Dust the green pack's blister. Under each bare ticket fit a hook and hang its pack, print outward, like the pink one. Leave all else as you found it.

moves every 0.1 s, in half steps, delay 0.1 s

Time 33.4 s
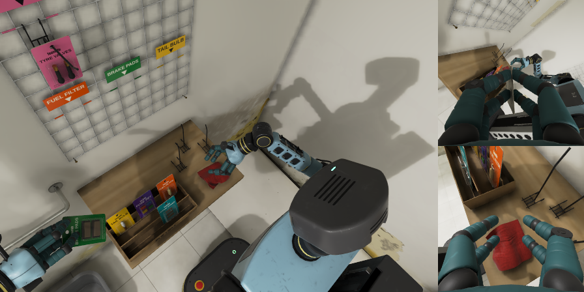C560 R530733362434573482476502597036t519474632i519526631m481527631r481473631e634724352 L443673285553534578568428485000t519506630i519494630m481494630r481506630e471689206

R469480507499550501500
R469480507497550503500
R468482506499552504500
R468482506499554507500
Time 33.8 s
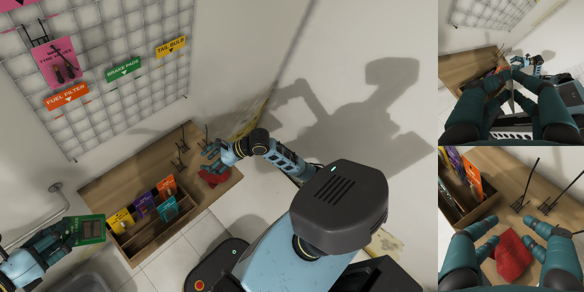C560 R525730363432573501504503600036t519474632i519526631m481526631r481473631e628728349 L443673285553534578568428485000t519506630i519494630m481494630r481506630e471689206

R462486509499550507500
R455496510499544507500
R450512516500534506500
R446528518
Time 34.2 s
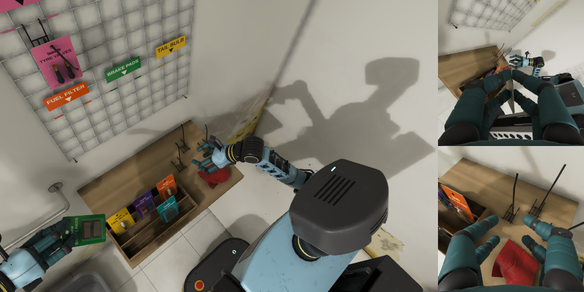C560 R518728365432571519532505595036t519474632i519526631m481526631r481473631e619731344 L443673285553534578568428485000t519506630i519494630m481494630r481506630e471689206

R455528516
R474522511
hold
hold
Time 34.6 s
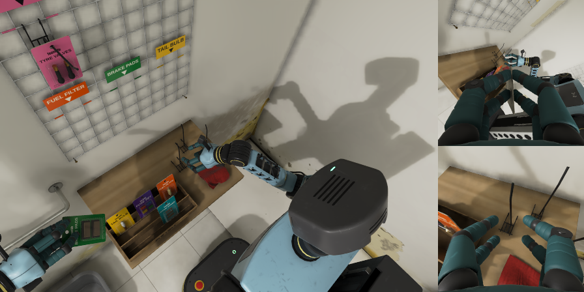C560 R510732368434570526540505591036t519474632i519526631m481526631r481473631e612732343 L443673285553534578568428485000t519506630i519494630m481494630r481506630e471689206

hold
hold
R490510505t500507500i500494500m500494500r500506500
R476520508t500503500i500498500m500498500r500502500
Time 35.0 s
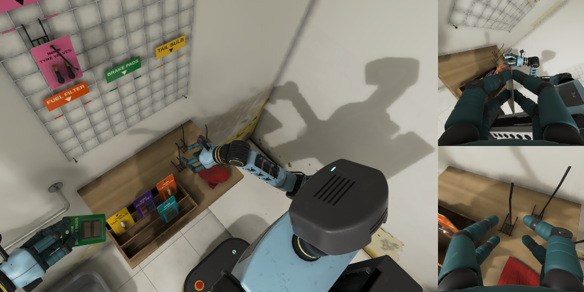C560 R510733368433570526540505591036t519474632i519526631m481526631r481474631e612732343 L443673285553534578568428485000t519506630i519494630m481494630r481506630e471689206

R464530513t500506498i500492498m500493498r500507498
R460532515499498501500t500506499i500495500m500495500r500505500
R462532514t500505500
R467528513t500503501i500497501m500497501r500503501
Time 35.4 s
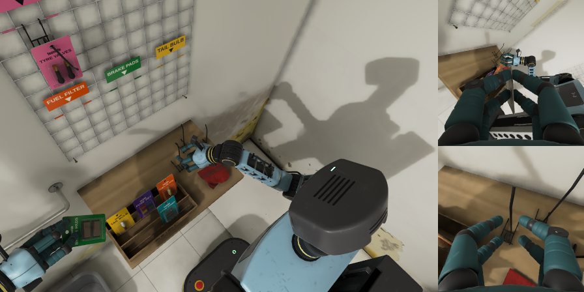C560 R504738370433570525540505592021t519482630i519519631m481519630r481480630e609732343 L443673285553534578568428485000t519506630i519494630m481494630r481506630e471689206

R474522511t500502500i500496500m500496500r500504500
R481516509i500497499m500498499r500502499
Rt500505498i500493498m500493498r500506498
Rt500501500i500498500m500498500r500501500
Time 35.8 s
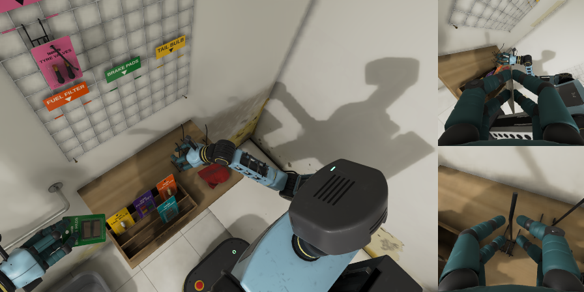C560 R499741372433570525539506592015t519484631i519516631m481516630r481483630e606731343 L443673285553534578568428485000t519506630i519494630m481494630r481506630e471689206

Rt500503499i500495499m500495499r500505499
Rt500502501i500498501m500498501r500501501
Rt500503501i500497501m500497501r500502501
Rt500503501i500497501m500498501r500502501
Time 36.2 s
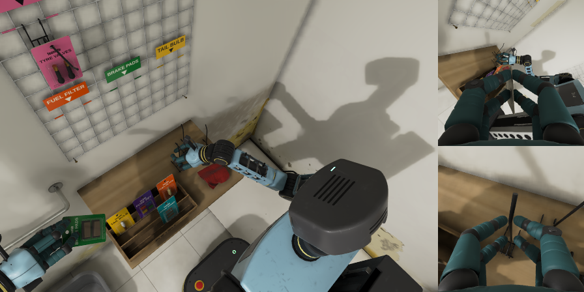C560 R499742372433570525539506592007t519488630i519511630m481512630r481487630e605731343 L443673285553534578568428485000t519506630i519494630m481494630r481506630e471689206

Rt500504501i500496501m500496501r500503501
Rt500505500i500495500m500496500r500504500
Rt500506500i500495500m500495500r500504500
Rm500495500r500505500
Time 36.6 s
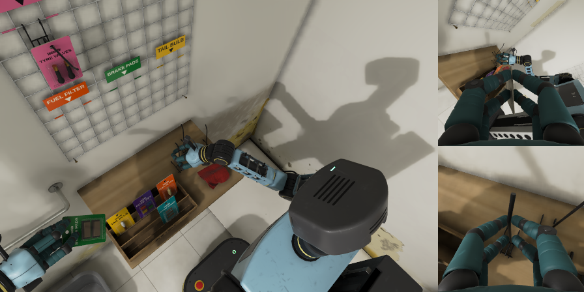C560 R499742372433570525539506592000t519493631i519507631m481508631r481490631e606731343 L443673285553534578568428485000t519506630i519494630m481494630r481506630e471689206

Rt500502499i500497499m500497499r500502499
Rt500503498i500494497m500495497r500505498
hold
hold
hold
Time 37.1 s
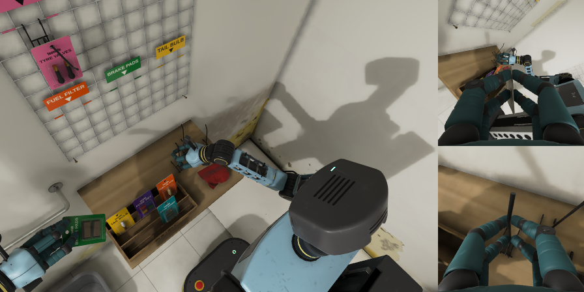C560 R499742372433570525539506592000t519494631i519506631m481507631r481490631e606731343 L443673285553534578568428485000t519506630i519494630m481494630r481506630e471689206

R503478500
R501454499501500501500 Li500522487r500479487
R499432499504498504500
R494420497510498509500i500496498e482490516
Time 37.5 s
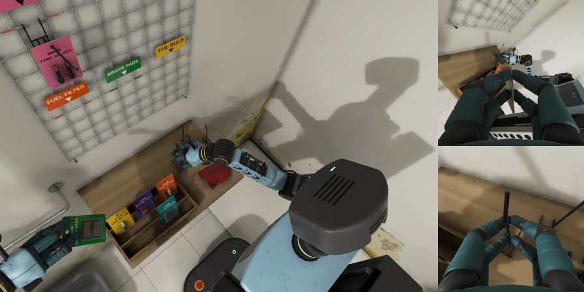C560 R499739372433570525539505592000t519494631i519506631m481507631r481490631e605731343 L443673285553534578568428485000t519506630i519494630m481494630r481506630e471689206

R487408494516496518500e487490515
R481398491522496526500e486492512
R478396488525496529500t500502499e488494508
R478398488527496530500e486496506
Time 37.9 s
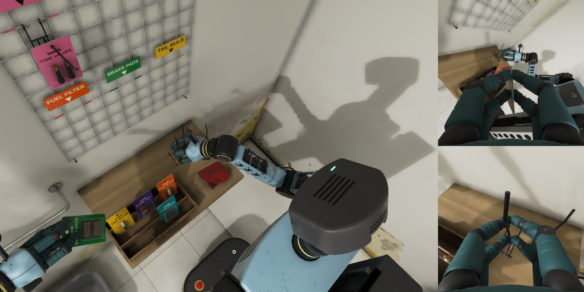C560 R497725371427562529538501593000t519494631i519507631m481507631r481490631e602730346 L443673285553534578568428485000t519506630i519494630m481494630r481506630e472689206

R480402490527498530500e485494505
R480406490525498529500
R480410490527498527500i500496498
R481410491525498526500
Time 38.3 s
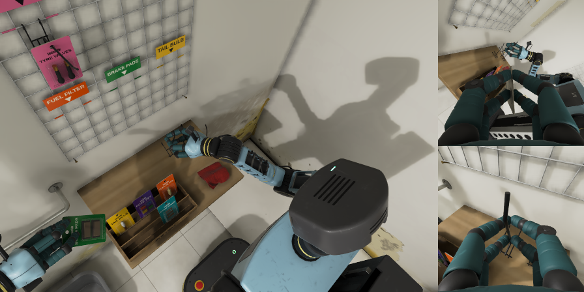C560 R493708370418545535536493593000t519494631i519506631m481507631r481490631e600729346 L443673285553534578568428485000t519506630i519494630m481494630r481506630e472689206

R481410491525500526500
R480410490525500526500
R480408490527500527500e471488508
R480408490527500527500e471486511
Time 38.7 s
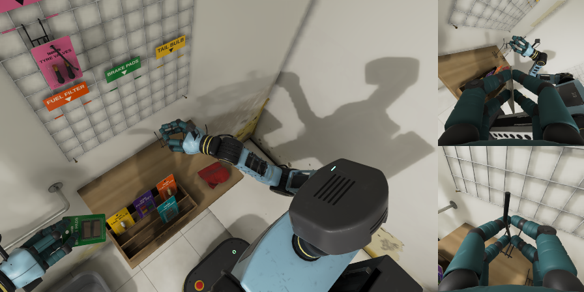C560 R489693368413527540538485591000t519494631i519506631m481507631r481490631e595728347 L443673285553534578568428485000t519506630i519494630m481494630r481506630e472689206

R480406490527502527500e468484511
R480406490527502527500
R480406490528504526500
R478404488530504527500
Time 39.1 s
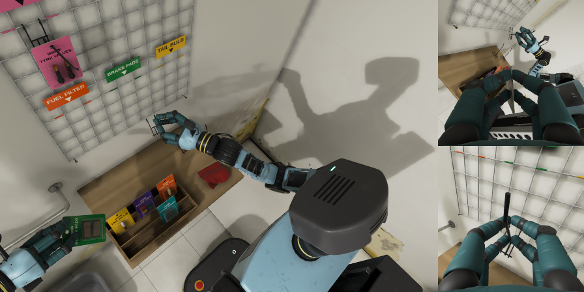C560 R485678367410508544541478588000t519494631i519506631m481507631r481490631e590725348 L443673285553534578568428485000t519506630i519494630m481494630r481506630e472689206

R480404490530504527500t500502498
R478406491527504527500e459478503
R477410495525504526500i500497498e458474505
R472420504522506523500t500502499i500497498e458472508
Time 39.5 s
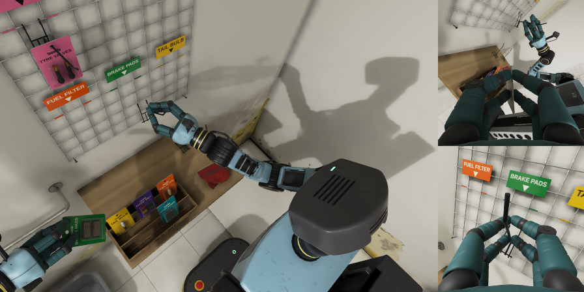C560 R480662365412488545547470583000t519493630i519506631m481507631r481490631e583722348 L443673285553534578568428485000t519506630i519494630m481494630r481506630e472689206

R464444521518504516500
R459466536
R469486534
hold
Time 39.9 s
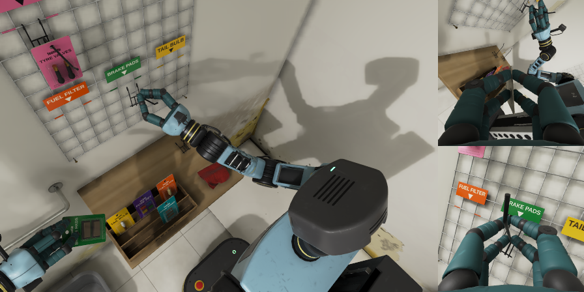C560 R474651368415474546552466578000t519493630i519506630m481507631r481490631e577717350 L443673285553534578568428485000t519506630i519494630m481494630r481506630e472689206

R498498509
hold
hold
hold
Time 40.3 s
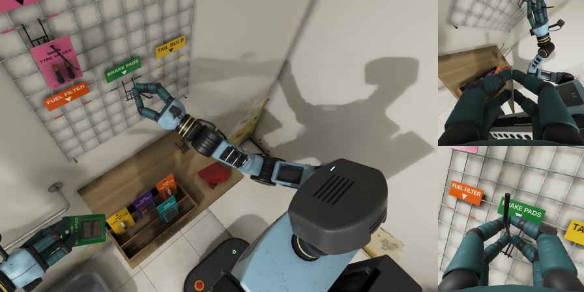C560 R472650370415473545552466578000t519493630i519506630m481507631r481490631e576716351 L443673285553534578568428485000t519506630i519494630m481494630r481506630e472689206

R496500507501492493500
R492500515504484487500
R492500517504484487500
R495500514
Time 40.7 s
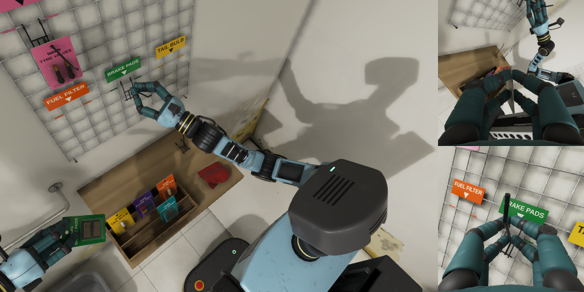C560 R471651372412477541547463580000t519493630i519506630m481507631r481490631e576714354 L443673285553534578568428485000t519506630i519494630m481494630r481506630e472689206

R500504506
R504510498
R507518495506500505500
R507524495512500511500
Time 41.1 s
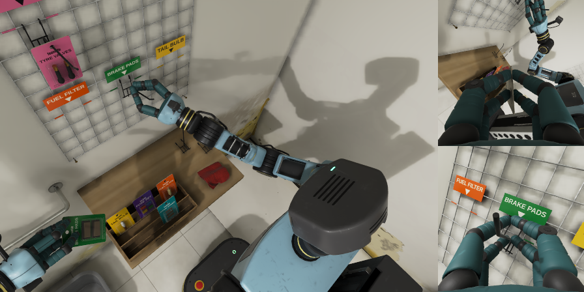C560 R470652372410478538544462581000t519493630i519506630m481507631r481490631e578713358 L443673285553534578568428485000t519506630i519494630m481494630r481506630e472689206

R507526498518500516500
R506524497521500519500
R504520498522500520500
R504516498521500519500
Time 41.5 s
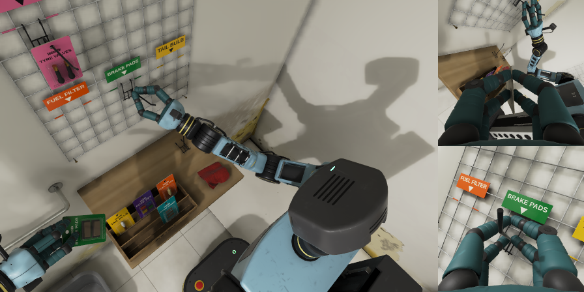C560 R471656372412467536547458578000t519493630i519506630m481507631r481490631e581717354 L443673285553534578568428485000t519506630i519494630m481494630r481506630e472689206

R503512500515500513500
hold
hold
hold
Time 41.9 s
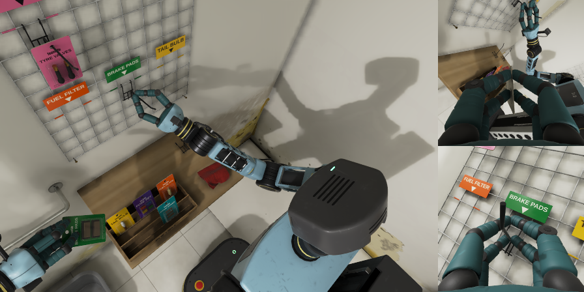C560 R471657372415458533550456574000t519493630i519506630m481507631r481490631e582721348 L443673285553534578568428485000t519506630i519494630m481494630r481506630e472689206

hold
L521490522500506503500
Rt500498500i500501499m500499499r500502498 L536480547503510506500
Rt500492500i500507500m500505500r500497499 L551472566505514507500
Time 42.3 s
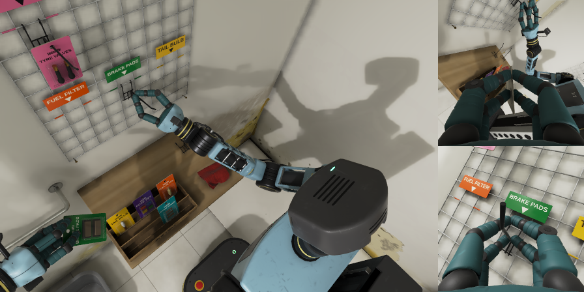C560 R471657372415458532550456574000t519493630i519507630m481507631r481490631e582722348 L444672287554534577568429484000t519506630i519494630m481494630r481506630e471689206

R506500500t500491501i500509501m500507501r500495500 L554468574505516507500
R514510491t500482501i500519501m500519500r500483500e511508494 L559468575506516508500
R522524479r500485501e520518481 L557466577506516508500
R530536470m500511500r500489500e530528468 L559466578507516507500
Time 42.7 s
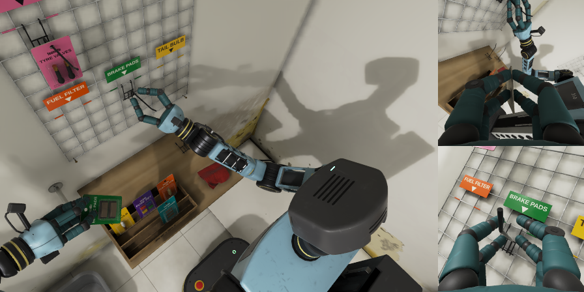C560 R471658371415458533550456574024t519479631i519519631m481518631r481481631e582722348 L452668299559535573569432476000t519506630i519494630m481494630r481506630e468686210

R535544464t500497500r500496500e535534456 L559466578507516507500
R546556461499500499500e549540450 L559466575507516507500
R556566462494500495500t500501500i500499500m500501500e563540452 L557468574507516507500
R564568477485500489500i500499500e574530478 L556468573507516507500
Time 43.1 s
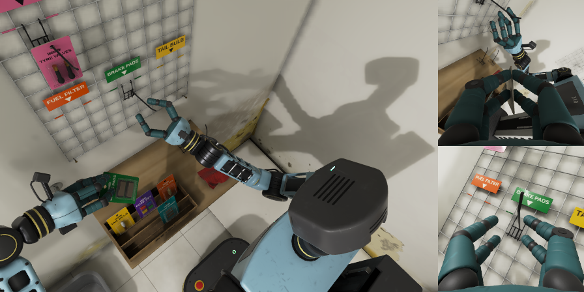C560 R477666365415459533550456574038t519473631i519527631m481525631r481474631e588727342 L461663311564535568569436467000t519506630i519494630m481494630r481506630e464687221

R566564496478500483500e578518509 L556468573507516507500
R567560513472500477500 L554470574509516505500
R567558521469500474500 L554470574509516505500
R569560522468502473500 L554470574507514504500
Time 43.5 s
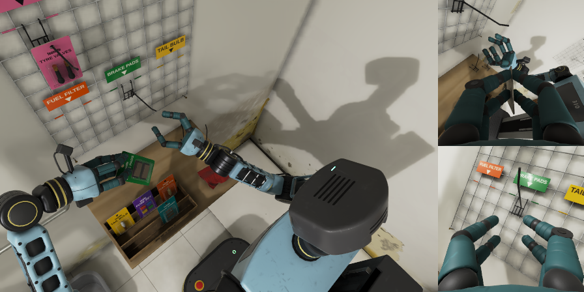C560 R488677365412472537546460579036t519474631i519526631m481526631r481474631e601731341 L470658323569534563568440458000t519506630i519494630m481494630r481506630e461687234

R569558522466502472500 L556468573507514507500
R572560522466504472500 L558468572509516505500
R572560525465506470500 L559468575509516505500
R571564527465508470500e559490519 L559468578509516505500
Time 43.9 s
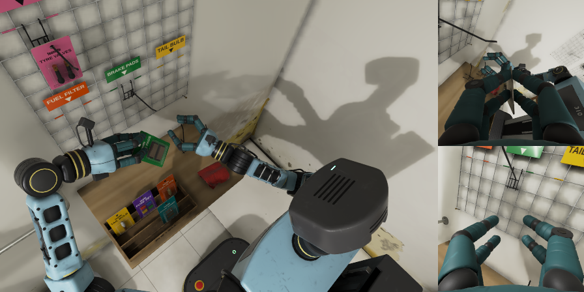C560 R499688369409493541541469586036t519474631i519526631m481526631r481474631e613731345 L479653335574534558565444449000t519506630i519494630m481494630r481506630e460685248

R565564530465508470500 L557470577509516505500
R559564530466508472500 L550474576507514504500
R554566533465510473500 L539484573507512504500
R551564533468512473500 L513502566506508503500
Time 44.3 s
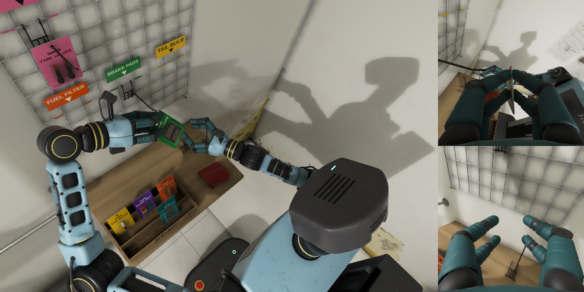C560 R509699374412517544541480589036t519474631i519526631m481526631r481474631e622729348 L487649348578534552562448441000t519506630i519494630m481494630r481506630e462681262

R550566535468512473500 L490520556
R551564533469512474500e527488512 L483522536503502500500
R554562533469514474500e526486513
R561560531469514472500
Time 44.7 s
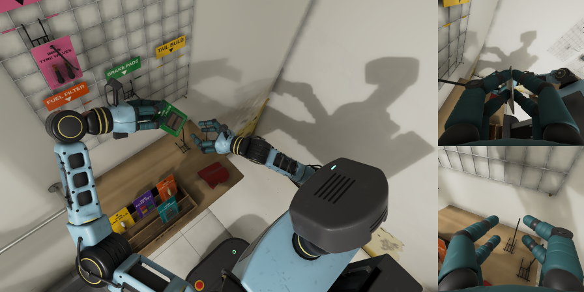C560 R517710380419537545544490589036t519474631i519526631m481526631r481474631e628728349 L487651357580533550560449438000t519506630i519494630m481494630r481506630e465678271

R566558528469516472500 L501500499
R573556521469516472500
R577554516470518473500
R571552511473518476500
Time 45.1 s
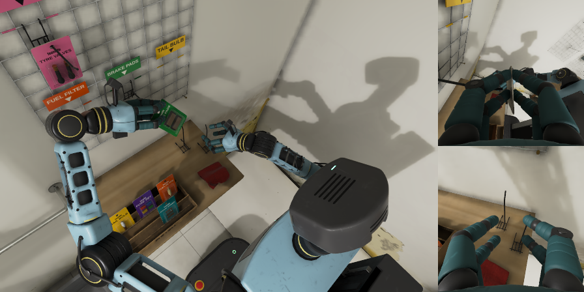C560 R528721384430557543551499586036t519474631i519526631m481526631r481474631e633725350 L486651357580533550560450438000t519506630i519494630m481494630r481506630e465678271

R557552512478516477500
R522552517485510484500 Li500522486r500480488
R491548524492506490500
R478534521
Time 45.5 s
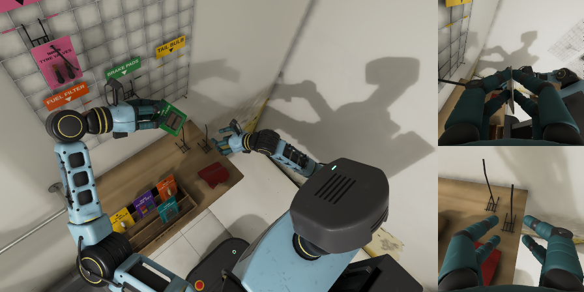C560 R537729387440569540558502582036t519474631i519526631m481526631r481474631e637725349 L486651357580533551560450438000t519506630i519494630m481494630r481506630e465678271

hold
hold
R500500497500500500500
hold
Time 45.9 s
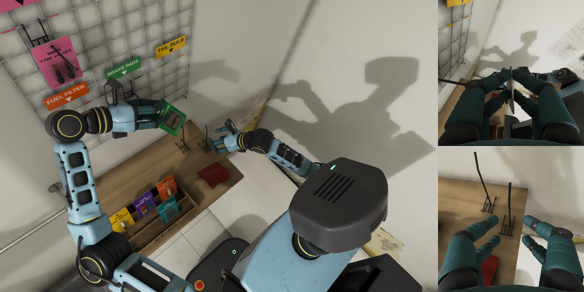C560 R534733389441570540558502581036t519474631i519526631m481526631r481474631e634725349 L486651357580533551560450438000t519506630i519495630m481494630r481506630e465678271

hold
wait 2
R500498497 L500498497
hold
R499498499
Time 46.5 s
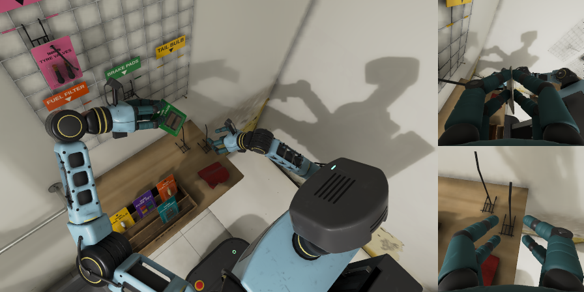C560 R534733389441570540558502581036t519474631i519526631m481526631r481474631e634726349 L486651357580533551560450438000t519506630i519495630m481494630r481506630e465678271

L501498496
hold
hold
hold
R490510505t500511500i500489500m500489500r500511500 L497504503499494504500
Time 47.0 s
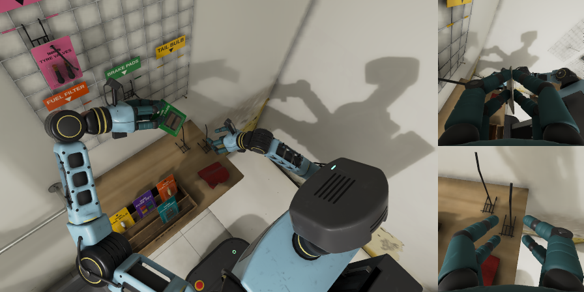C560 R533733389441570540558502581036t519474631i519526631m481526631r481474631e633726349 L486651357580533551560450438000t519506630i519495630m481494630r481506630e465678271

R478520512t500504499i500496499m500495499r500505499e483500509 L492508509499490507500
R468530520t500504500i500497500m500496500r500504500 L487514515499490507500
R464532521t500505500i500495500m500495500r500505500 L484516518500494506500
R467532521t500505500i500496500m500496500 L484518518505498507500
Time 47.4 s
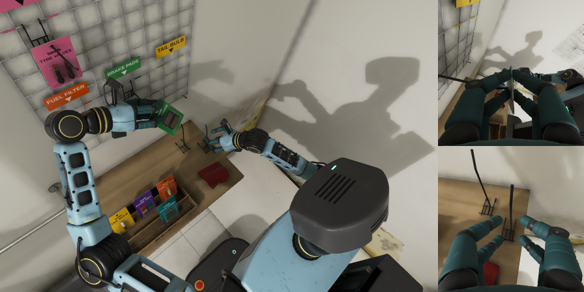C560 R530736391441570540558502581025t519480631i519521631m481520631r481480631e631726350 L484653359576536554564451441000t519506630i519495630m481494630r481506630e465678271

R468528520i500496500m500496500 L484518518512502511500
R477522517500498500500t500503499i500497499m500497499r500504499 L484516518522502520500
R482516511t500504499i500495499m500494499r500506498 L484514518530504530500
R490510505t500504500i500496500m500496500r500505500 L482510519536504535500
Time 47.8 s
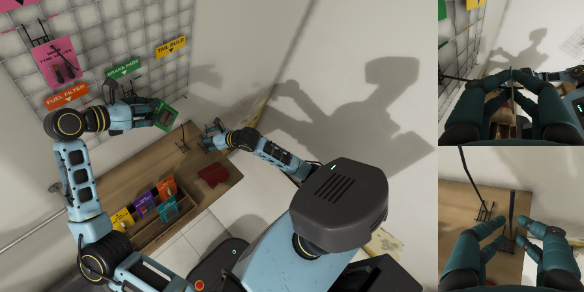C560 R525741395441571540558502581014t519486631i519516630m481515631r481485631e627727351 L481656362574537556567460437000t519506630i519495630m481494630r481506630e466678272

Rt500503501i500497501m500497501 L481508521540504539500
R500500500t500503501i500497501m500497501r500503501 L478506524540504539500
Rt500504500i500496500m500496500r500504500 L480506522537504539500
Rt500505500i500495500m500495500r500505500 L487504515528502528500
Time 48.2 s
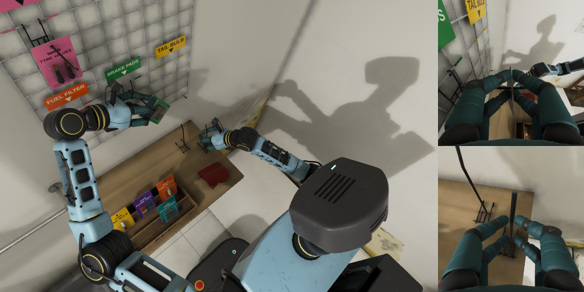C560 R524742395441570540558502582006t519490631i519512631m481511631r481490631e626727351 L478658366567540562571490430000t519506630i519495630m481494630r481506630e466678273

Rt500505500i500495500m500495500r500505500
Rt500504500i500496500m500500499r500499500
Rt500501500i500499500m500498499r500502499
Rt500503498i500495498m500493497r500507497
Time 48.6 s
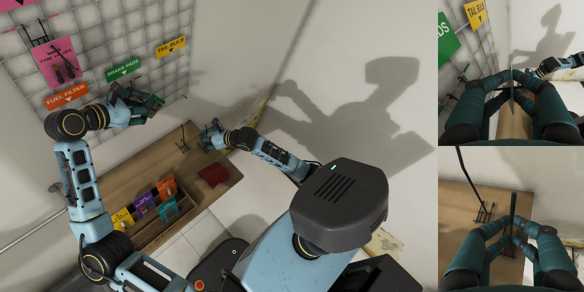C560 R524742395441570540558502582000t519494632i519508631m481510631r481491632e626727351 L476658368564540566571504429000t519506630i519495630m481494630r481506630e466679273

Rm500493498
R501498499t500503498 L501500499t500487493i500520488m500519490r500481490
R501482499i500496498r500506498 Lt500494497i500509495m500509496r500491496
R501462499 Lt500501500i500499500m500499500r500501500
R499438499503500503500 Lt500503500i500498500m500497500r500502500
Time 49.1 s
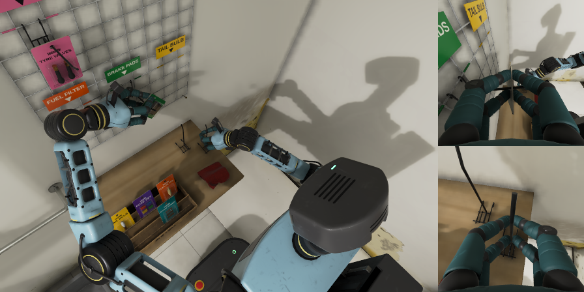C560 R524742395441571540558502582000t519495631i519507631m481509631r481493631e626727351 L476659368564540566571504429000t519506630i519494630m481494630r481506630e466679273

R496426496507500507500 Lt500504500i500496500m500496500r500504500
R490412493513500515500 L494492489t500506500i500495500m500495500r500506500
R484400491522498523500e493496510 L482486475
R481394491527498527500e495498509 L469478463i500496500
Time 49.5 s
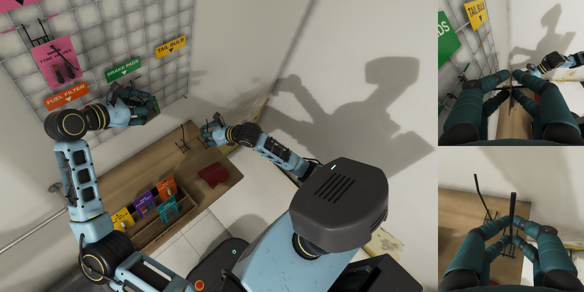C560 R523731395439567542558502582000t519495631i519507631m481509631r481492631e623726353 L476658368564540566571504429005t519511631i519490630m481489631r481510631e466679272

R480396490528498528500e493498507 L461474456t500503500i500496500m500496500r500504500
R480400490528498528500 L457484447496502502500t500507500i500492501m500492500r500508500
R481406491527498527500 L455500434492502503500e481486461
R481408491528498526500t500502499i500497498 L457530428486504506500e484502455
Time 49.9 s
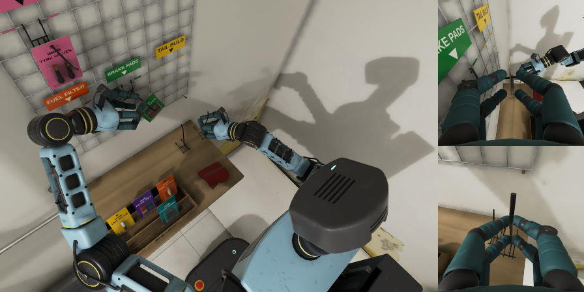C560 R519714394429550550557498582000t519495631i519507631m481509631r481492631e622726354 L470655361564540566571503429016t519516631i519485630m481484631r481516631e464677269

R481410491527500524500 L464554427483504509500i500497500e484512450
R481410491527500524500 L471572430481504509500
R483410492525500526500 L477578436479504511500
R483410492527500527500 L480576439479504511500
